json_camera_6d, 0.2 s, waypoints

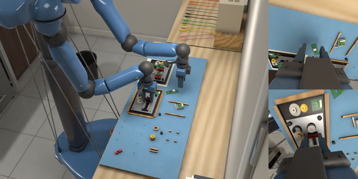R 75 53 1861, 7 71 70, 95 16 -26, 35. L 265 -41 1900, 6 72 70, -30 68 -67, 48. Base. Camera 1400, -7 -71 -70
{"right": {"position": [0.075, 0.053, 1.861], "rotation": [0.299, -0.681, 0.668, 0.952, 0.164, -0.259], "gripper": 0.035}, "left": {"position": [0.265, -0.041, 1.900], "rotation": [0.952, 0.165, -0.256, -0.298, 0.679, -0.671], "gripper": 0.048}, "base": [0.000, 0.000, 0.000]}

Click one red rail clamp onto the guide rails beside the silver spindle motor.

{"right": {"position": [0.076, 0.057, 1.866], "rotation": [0.299, -0.681, 0.669, 0.952, 0.163, -0.261], "gripper": 0.001}, "left": {"position": [0.266, -0.041, 1.900], "rotation": [0.949, 0.168, -0.268, -0.308, 0.679, -0.667], "gripper": 0.048}, "base": [0.000, 0.000, 0.000]}
